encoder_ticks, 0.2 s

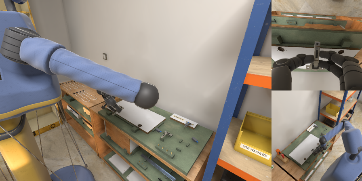R joints 63 42 -96 134 -76 -58 73, 541 -111 139, 45 12 -88, -21 98 3, 9, tips 0 -17 158, 15 14 160, -15 14 160. Torso joints 850. Base. Camera 133 -1009 751, 51 76 -40, 83 -56 -1
2767,2522,959,3573,1179,1392,2877,9,0,-17,158,15,14,160,-15,14,160,850,0,0,2048

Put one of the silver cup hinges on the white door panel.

2810,2434,958,3523,1101,1576,2979,0,0,-8,152,15,5,156,-15,4,154,850,0,0,2048
